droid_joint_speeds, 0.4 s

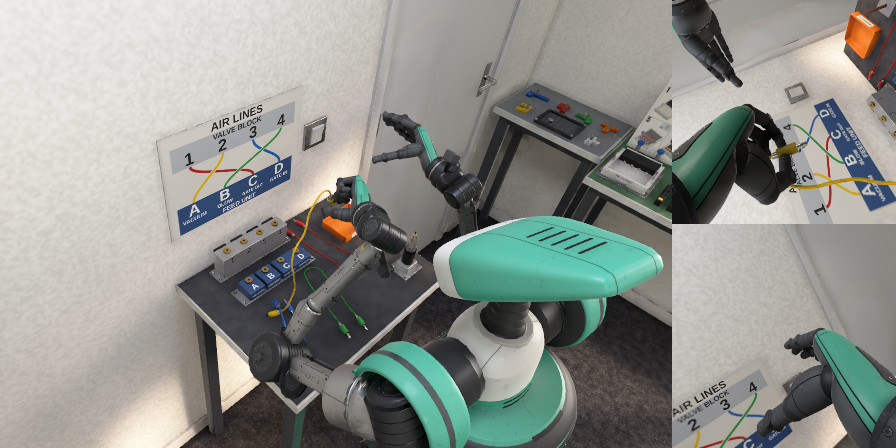R joints 43 20 -13 138 0 -78 86, 511 -144 451, 81 55 -20, 57 -70 43, 96, tips 15 -12 123, 21 106 124, 4 106 125, -13 107 122, -28 104 102. L joints 62 13 -35 135 15 -104 -39, 461 50 384, 87 34 -36, -37 93 -1, 1, tips 18 -35 106, 19 -57 107, 6 -45 63, -10 -42 56, -22 -41 51. Torso joints 277. Base. Camera -148 600 1076, 53 -51 -68, -61 -78 11

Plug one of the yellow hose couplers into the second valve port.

[0.01, 0.00, 0.00, 0.00, 0.00, 0.00, 0.00, 0.00, 0.000, 0.000, 0.000, 0.000, 0.000, 0.000, 0.000, 0.000, 0.000, 0.000, 0.000, 0.000, 0.000, 0.000, 0.000, 0.17, 0.06, 0.00, -0.05, 0.18, -0.02, 0.07, 1.00, -0.002, 0.021, 0.014, -0.004, -0.015, 0.015, 0.000, -0.002, -0.005, 0.001, -0.004, -0.004, -0.001, -0.003, -0.004, -0.001, 0.000, 0.000, 0.000]
